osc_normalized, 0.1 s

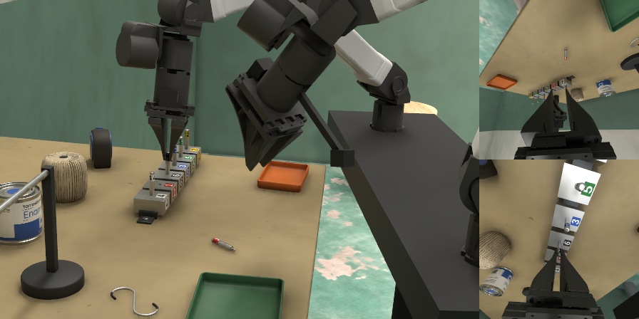R 497 -50 69, 7 20 -98, -100 4 -6, 7. L 355 178 139, 44 -44 -78, 71 70 0, 24. Camera 419 1121 461, -4 -95 -32, -100 2 4

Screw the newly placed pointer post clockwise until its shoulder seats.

[0.003, 0.000, 0.000, 0.033, 0.013, -0.362, 1.00, 0.000, 0.000, 0.000, 0.000, 0.000, 0.000, 0.37]
